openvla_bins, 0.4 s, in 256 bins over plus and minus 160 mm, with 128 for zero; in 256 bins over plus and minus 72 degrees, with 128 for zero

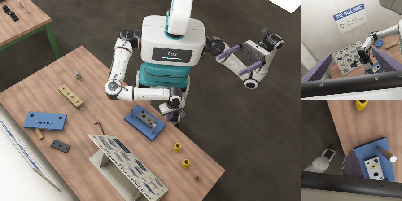R 101 109 1360, -7 53 84, -93 28 -26, 0. L 366 -164 1077, -88 45 -18, -46 -63 63, 128. Base. Camera 1283, 7 -54 -84

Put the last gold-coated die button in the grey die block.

128 128 128 128 128 128 0 128 128 128 128 128 128 255 128 128 142
